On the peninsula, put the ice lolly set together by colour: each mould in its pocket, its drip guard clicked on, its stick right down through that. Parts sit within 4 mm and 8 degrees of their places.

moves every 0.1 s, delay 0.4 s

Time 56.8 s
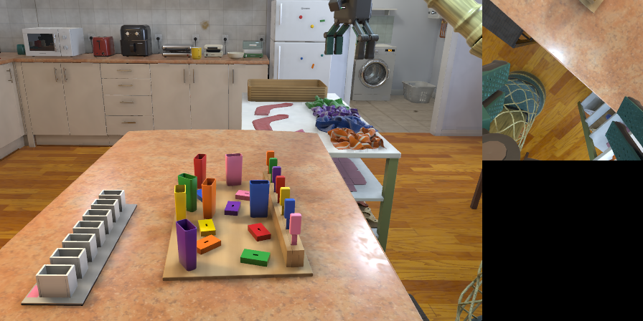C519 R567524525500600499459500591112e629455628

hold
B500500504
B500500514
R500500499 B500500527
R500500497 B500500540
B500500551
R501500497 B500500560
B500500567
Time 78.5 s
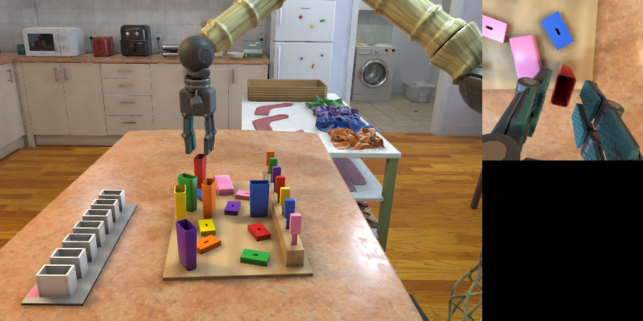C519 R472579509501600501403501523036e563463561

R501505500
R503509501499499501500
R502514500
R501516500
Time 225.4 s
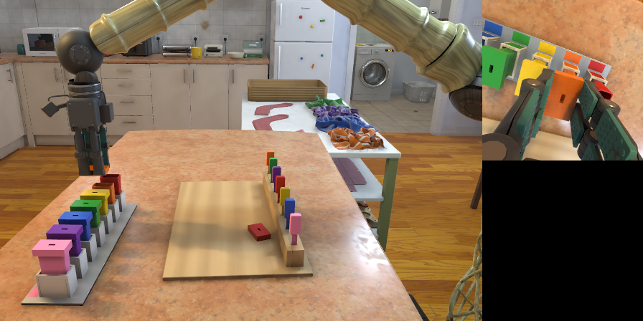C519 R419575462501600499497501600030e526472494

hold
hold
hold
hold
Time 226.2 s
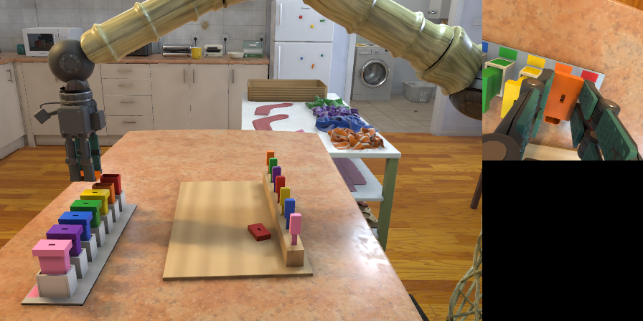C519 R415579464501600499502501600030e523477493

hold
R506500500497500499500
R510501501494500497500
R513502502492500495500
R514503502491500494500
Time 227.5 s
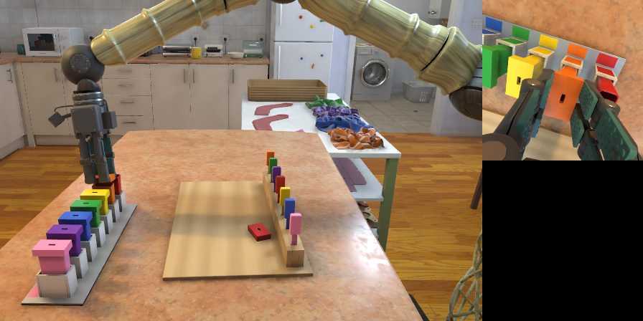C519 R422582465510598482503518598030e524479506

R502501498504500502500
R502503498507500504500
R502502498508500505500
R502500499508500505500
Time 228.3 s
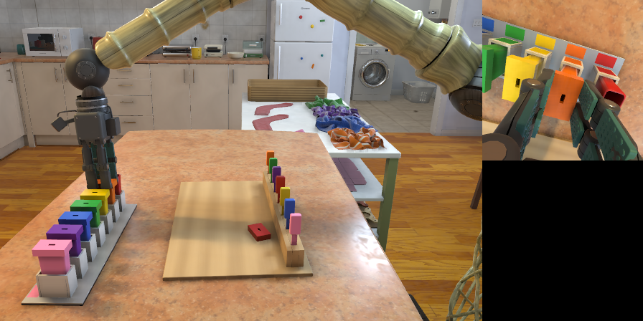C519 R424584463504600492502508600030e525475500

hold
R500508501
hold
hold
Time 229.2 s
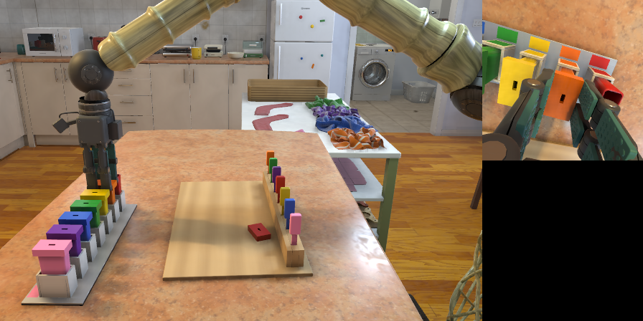C519 R424584463499600499502501600030e526472495

R501497499
R501491500
R501485500e503495504
R501489499e502497503
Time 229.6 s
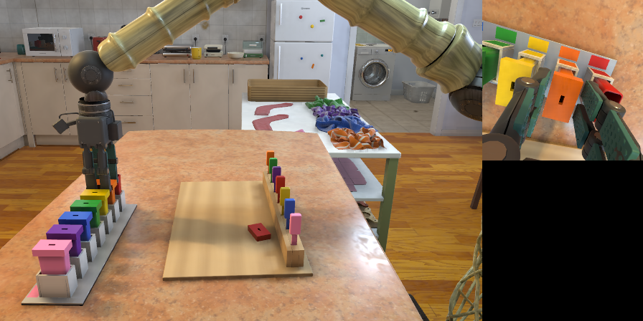C519 R423585463500600499502501600038e526472495

hold
R500501500501500500500
R500501500501500500475
hold
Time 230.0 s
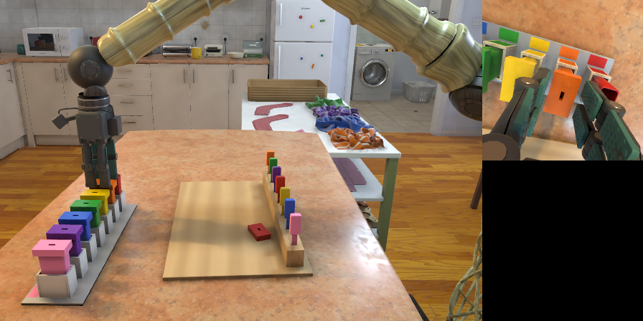C519 R423581463500600499502501600038e527470496

hold
hold
R501501499
R501507500
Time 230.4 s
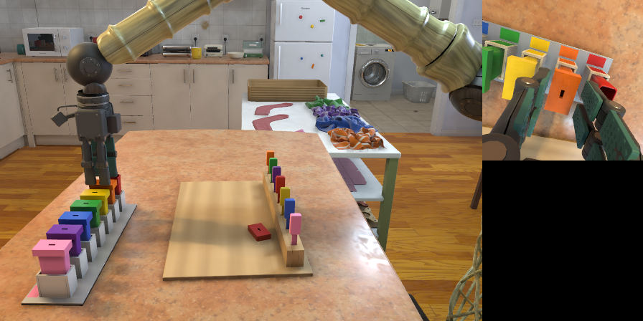C519 R423581463500600499502501600038e527470495

R501513500
R501519500
R501527500
R501529500
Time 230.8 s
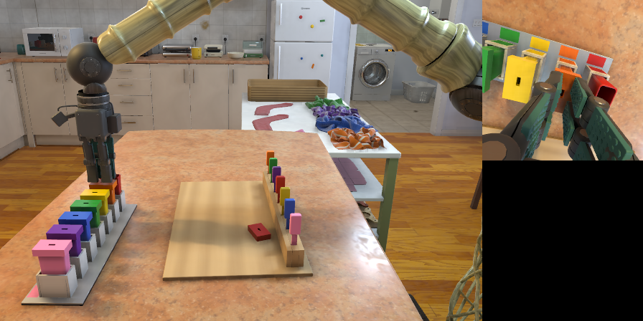C519 R423581463500600500502500600013e527470495

hold
hold
R501513501
R501497501
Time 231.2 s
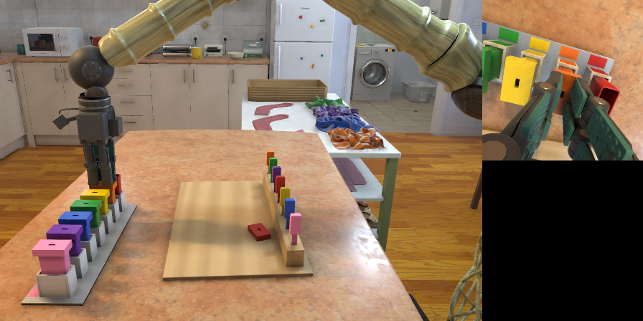C519 R424582463498600500502500600013e526472494

R507486499499500499500
R516478497499498500540e512481510
R532484493500496501540e516475511
R545497490500495500540
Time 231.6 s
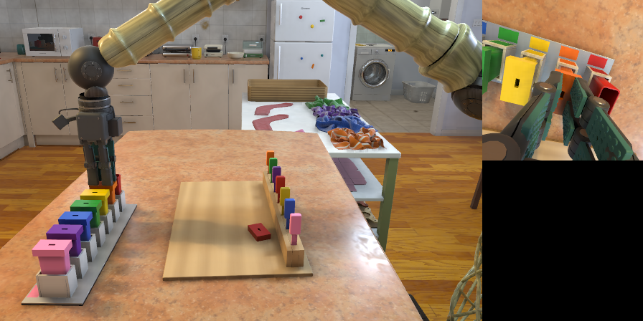C519 R423582463499600500502500600013e527471494

R549506488500494500526
R549508488500493500500
R549509489500493499500
R549509490500493499500
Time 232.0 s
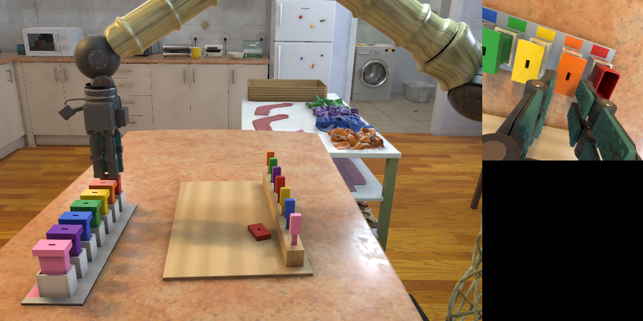C519 R430577462500600499499501600036e532463498

R550508490500493499500e517482504
R550508488500494499500e516484502
R550508488500494499500e515484498
R549508489500493499500e515484496
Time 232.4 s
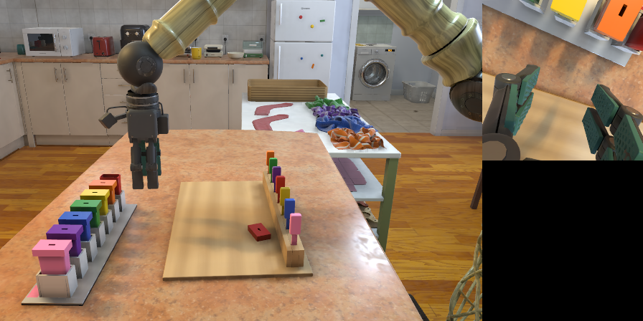C519 R452580457499600499489501599062e541452500

R549509489500493499500e515486495
R549508489500493499500e514487494
R548508489500494499500e513487493
R545507490500494500500e512488491
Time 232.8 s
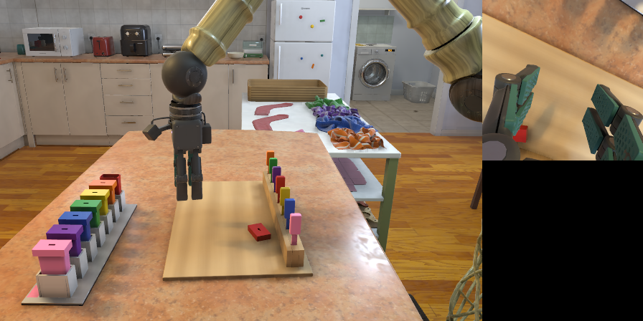C519 R474584452499600499479501598062e548444500

R537506492500495500500
R526504494500497499500
R513503497500498499500
hold
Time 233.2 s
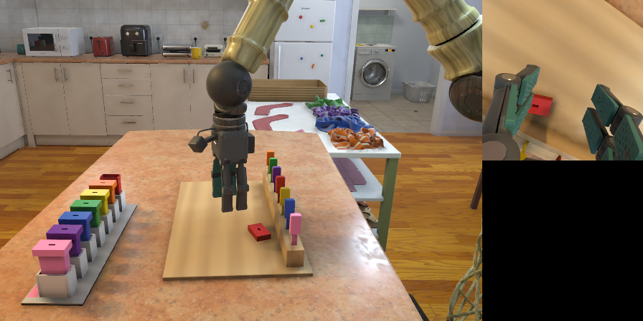C519 R495588448500600499469501595062e555437496

hold
hold
R501508499
R501517498
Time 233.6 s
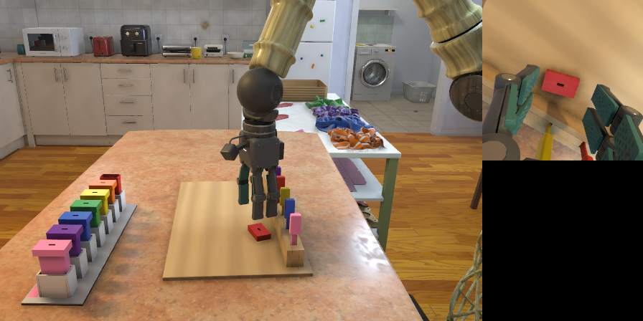C519 R507590445500600499463501593062e559434493

R500522498
R500521499
R501519500
R501516500
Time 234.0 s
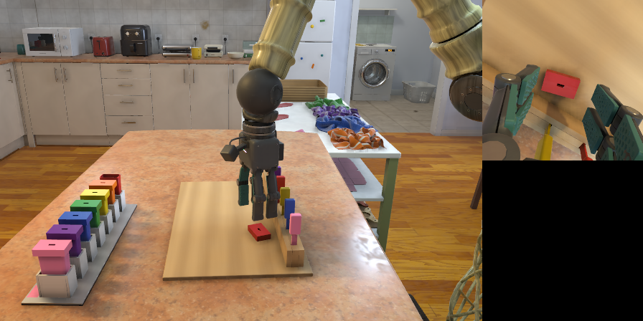C519 R507592445500600499463501593062e557435492

R501509500
hold
hold
R501499500501501500460
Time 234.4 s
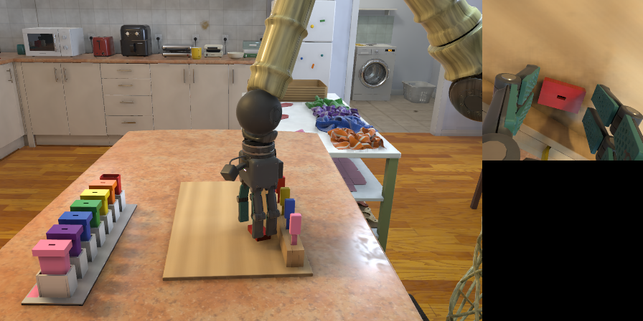C519 R507601445500600499463501593062e552440487

R500500499501501500460
R500500499500500500460
R500500500500500500460
R500500500500500500490
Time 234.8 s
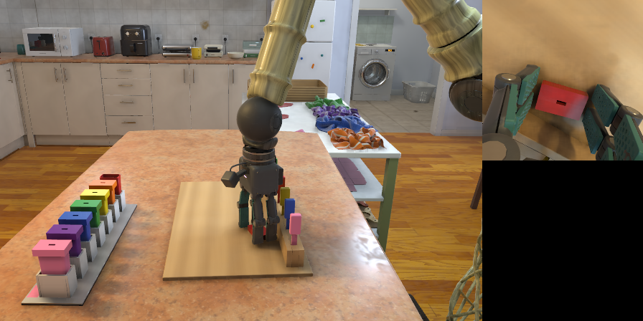C519 R508604445500600499463501593062e551441485

R500500499500500500490
R500500499500500500490
hold
hold
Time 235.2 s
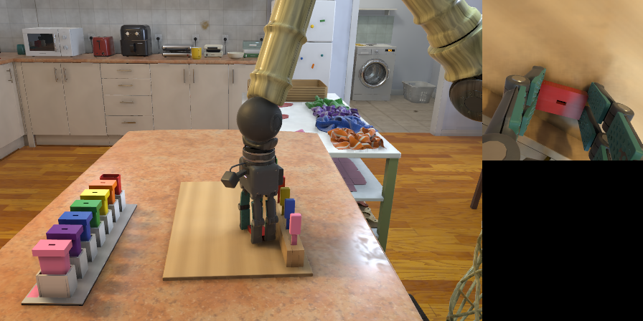C519 R508604445500600500464500593050e551441484

hold
hold
hold
hold
hold
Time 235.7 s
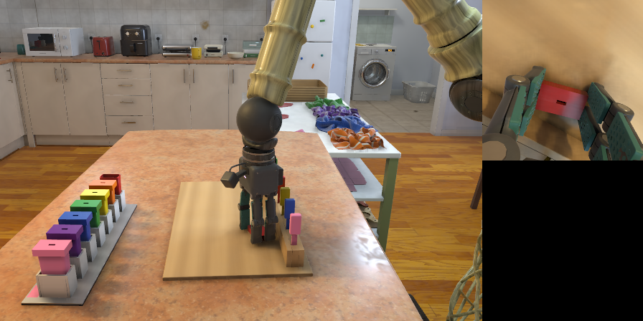C519 R508604444500600500464500593050e551441484

hold
R496488501500498500500
R489477503500495500500e507495527
R476476508500490500500e501502537
R463480511499485500500e493510539
R456484511499482500500e489515538
R455486511500482500500e487518533
R456486512501482500500e487520529
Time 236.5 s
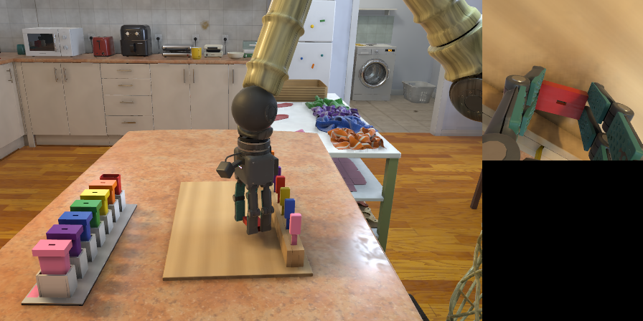C519 R504597445500600500459500591050e552439490

R457485512500482501500
R457485511500482501500
R456485511500482501500
R456486511500482501500
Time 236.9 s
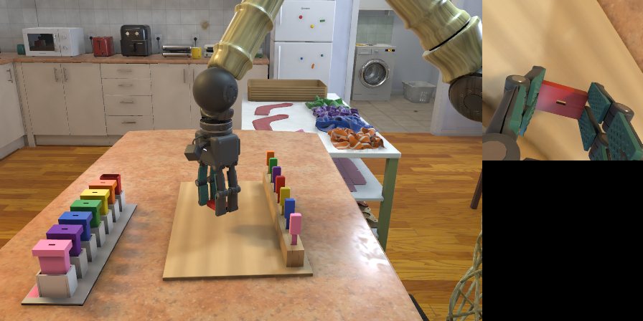C519 R484590451501600499436501577050e548446507

R456485511500482501500
R456485512500482501500e485524511
R457485511500482501500e485524508
R457486511500482501500e485523503
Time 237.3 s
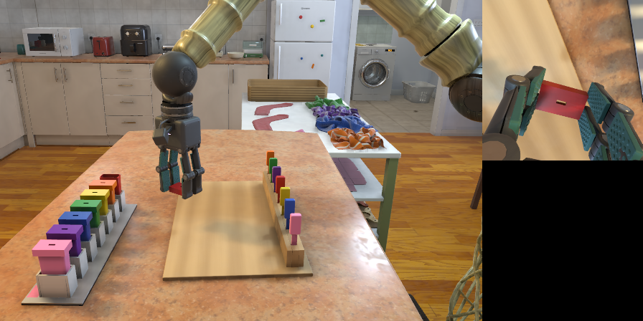C519 R465583456501600499417501556050e542455517

R457485511500482501500
R460487510500483501500
R464491509500485501500
R471502507500488501500
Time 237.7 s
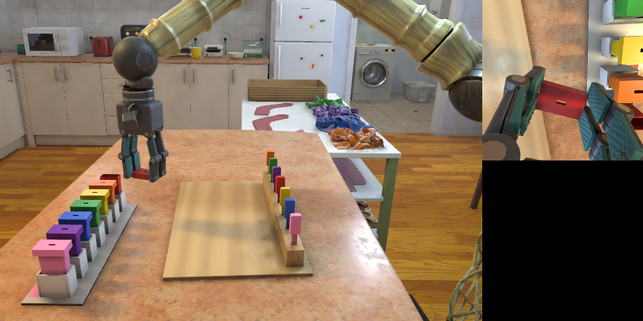C519 R447578461501600499406501534050e536465522

R479512504500492501500
R489517502500496501500
R496515500500498501500
R501509500
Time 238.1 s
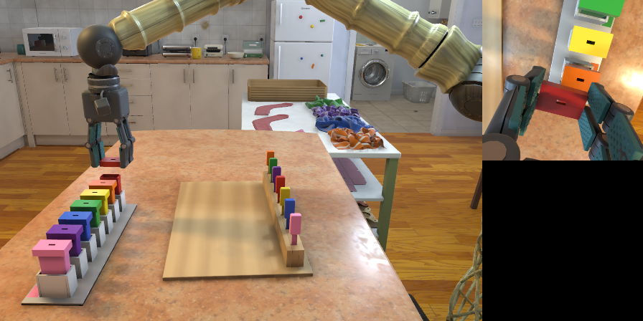C519 R428572466501600499400501507050e529475520

hold
hold
hold
hold
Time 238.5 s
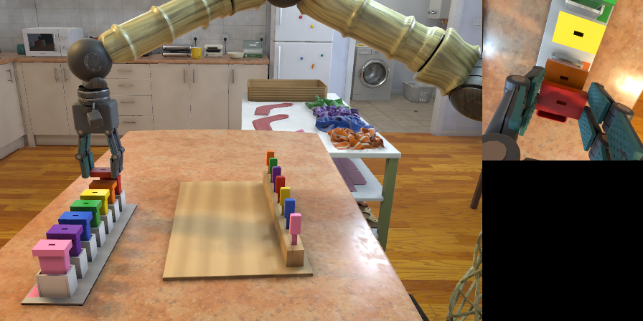C519 R423579467500600499400500500050e525481517

hold
R501498499
hold
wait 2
R500500504503500498500
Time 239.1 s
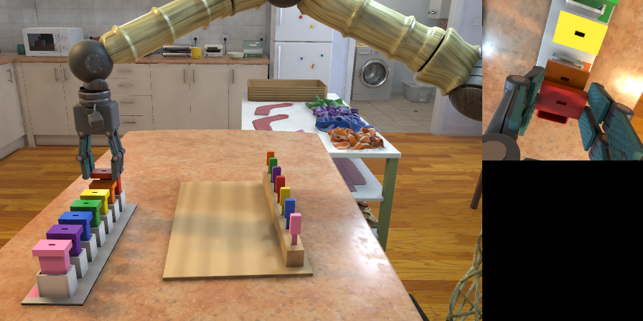C519 R423580467500600499400500501050e525481518

R500501508507500496500
R499502510509500494500
R499502511510500494500
R499502510509501495500
R500502507506501496500
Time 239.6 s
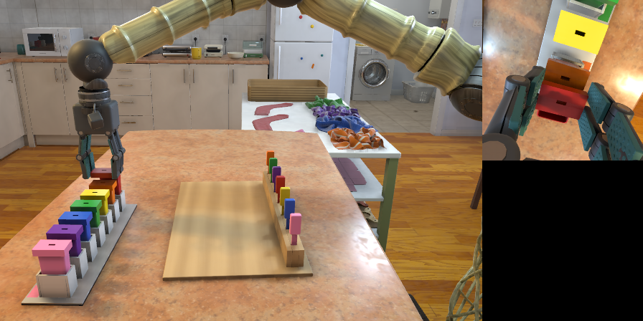C519 R423580468501600500400501501050e525481516

R501503504503500498500
R501503501
R504502502
R505500503
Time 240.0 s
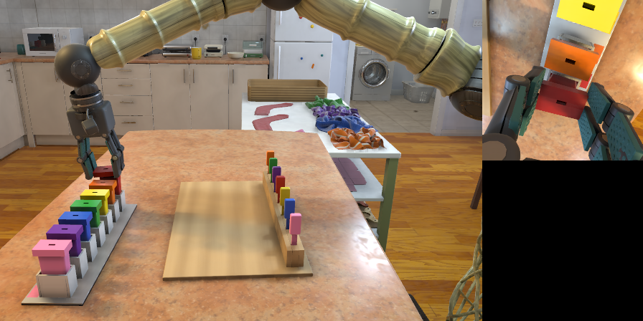C519 R422581473510599514400510502050e522483508

R504499503
R503500502
R502502501497500502500e503500514
R502503500494500505500e505499524
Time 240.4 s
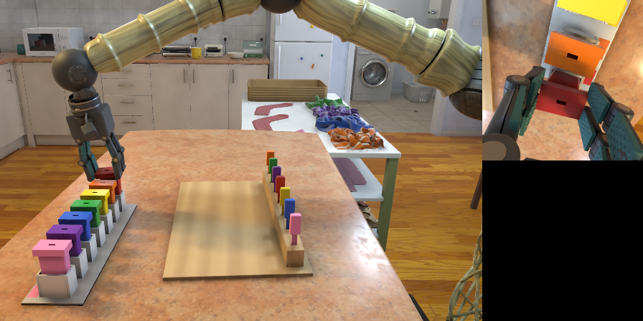C519 R423583474512598516401511502050e521484506

R502502502492500506500
R502500500492500505500
R501501499493500504500
R500502498494500504500
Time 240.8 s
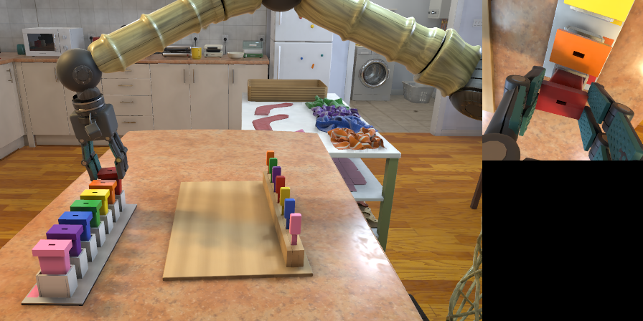C519 R424583475510598515401510502050e522483510

R500504498
R500507500
R500508500
hold
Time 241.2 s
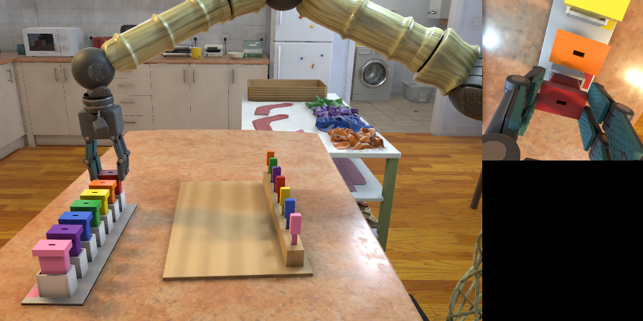C519 R424584476502600503400502501050e525483520

hold
R500504501
R501501501500500500510
R501501500500500500507
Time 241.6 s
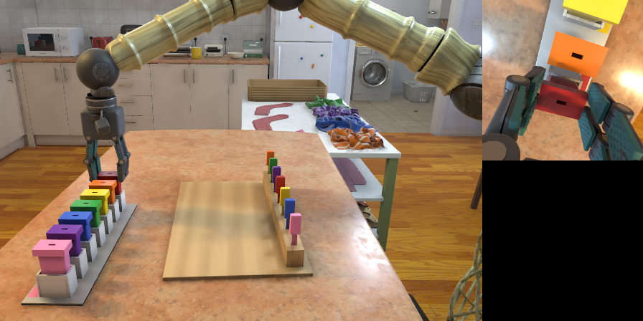C519 R424584475500600501400500501050e525483522

R501500500
hold
R501497499
R501490499
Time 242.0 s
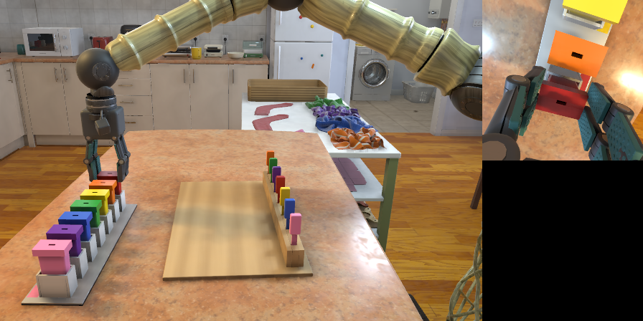C519 R424584475500600501400500501052e526483522

R501483500
R501487502
R501496503499500500500
R500501502
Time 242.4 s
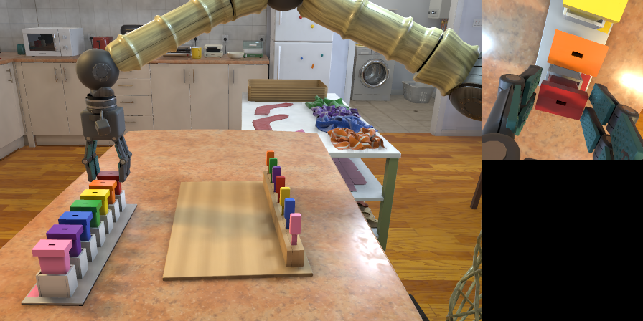C519 R424585476500600500400500501057e526483522

R500501501
hold
R502498499501500500460
R502498498501500500460
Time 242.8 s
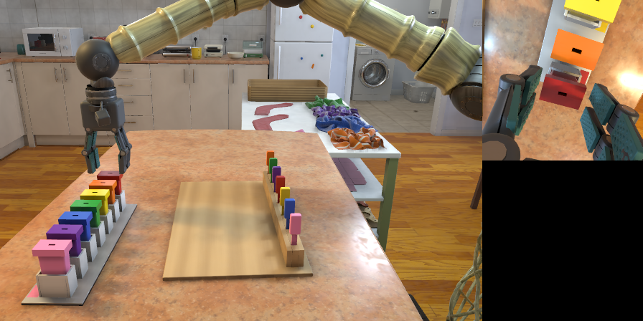C519 R424580476500600500400500501057e527481524

R502499498500500500461
hold
R501500500
R500507500
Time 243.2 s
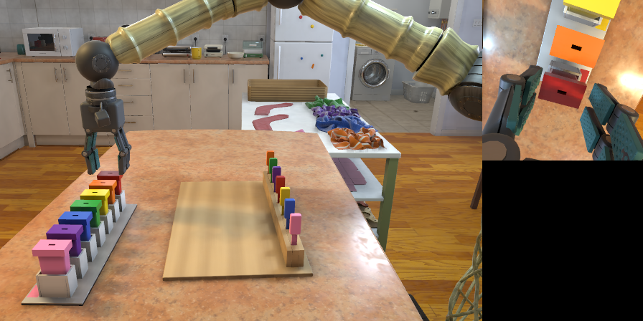C519 R423581477500600500400500501057e527481524

R500515500
R500521501
R500526501
R500528501
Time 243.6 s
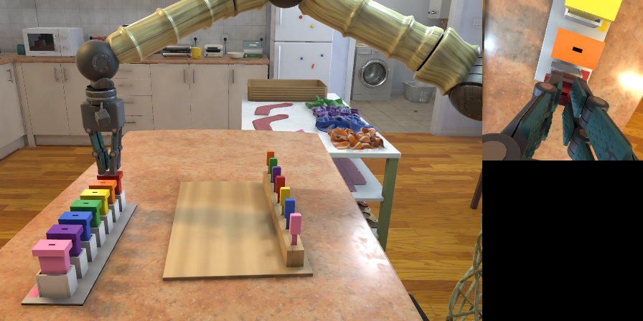C519 R424580476500600500400500501012e527481523

R499529502
hold
hold
R499512503e501505507
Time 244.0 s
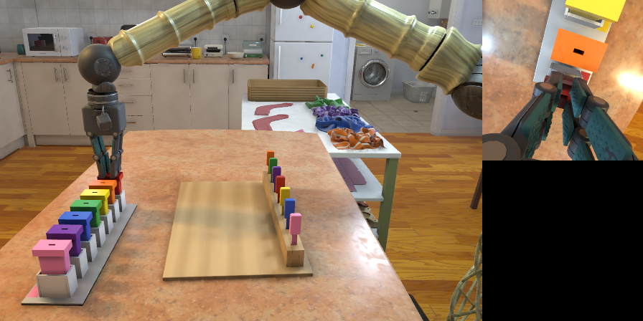C519 R424582476499600500400499501012e526483522

R500496502e504498508
R503482500499501500500e507490506
R509471495500504501511e509484504
R524472487500510500500e513478505
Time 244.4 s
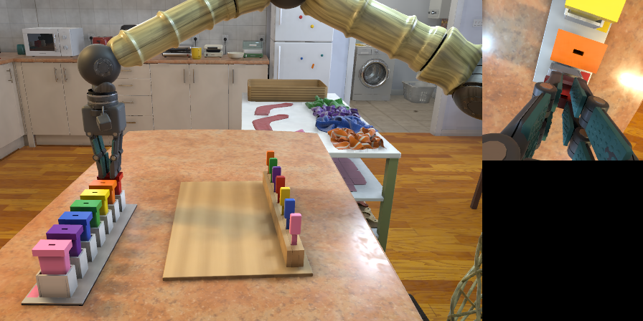C519 R424582476499600500400499501012e525483522

R537480477500515500500e516474504
R544490472501517500500e516475501
R546496469501518500500e513478498
R545499470500519500500
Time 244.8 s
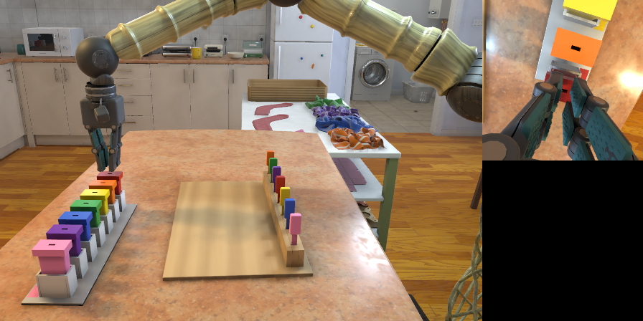C519 R424577476500600500400500504013e529479524

R543500472500519500500
R542502474500519499500
R541503476500518499500e510485491
R539504478499518499500e510485491
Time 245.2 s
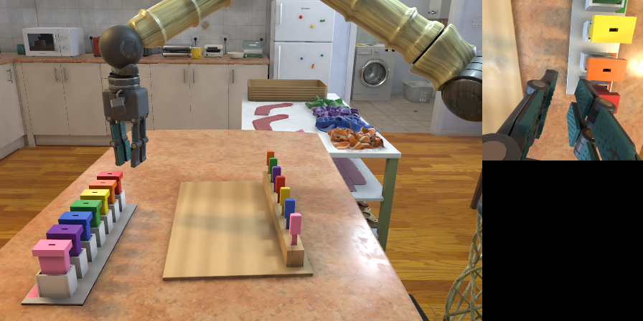C519 R441572467500600500404500529023e537465524

R537505481499519499500e511483486
R536506482499519499500e514480480
R538505479499518499500e515479477
R541501474500518499500e516478474
